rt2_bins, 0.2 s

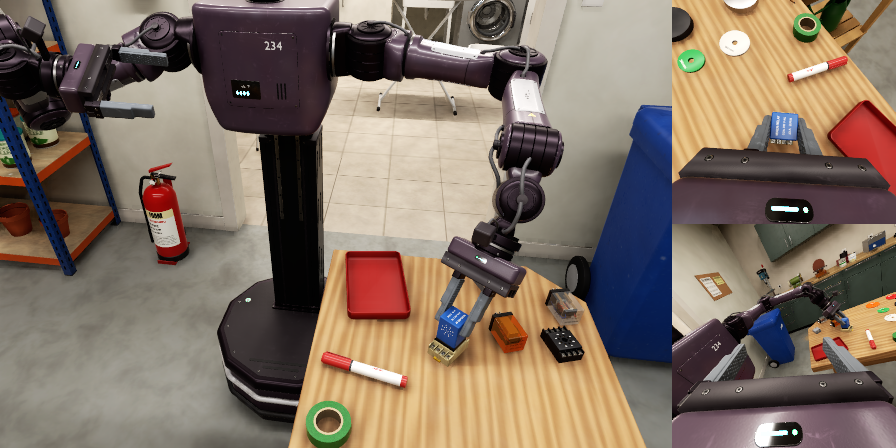R 403 -95 359, -21 97 -11, 91 15 -37, 110. L 566 408 66, 46 -35 -82, -61 -80 1, 35. Camera 1090 293 607, -81 -11 -58, -14 99 0

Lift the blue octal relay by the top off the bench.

0 128 128 128 128 128 128 0 128 128 128 129 128 128 255
